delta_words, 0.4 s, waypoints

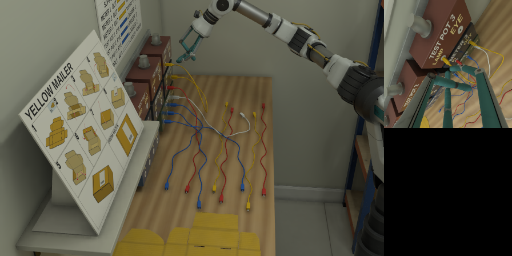R -82 748 1709, -62 78 7, 78 62 -8, 37, tips 0 53 154, 7 8 198, -10 5 199. Base. Camera 1038, -2 53 85, 100 3 0

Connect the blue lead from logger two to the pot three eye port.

R right 65 down 1 near 67 ccw 18 close 1t500500500i502498502m501500501 B500500500
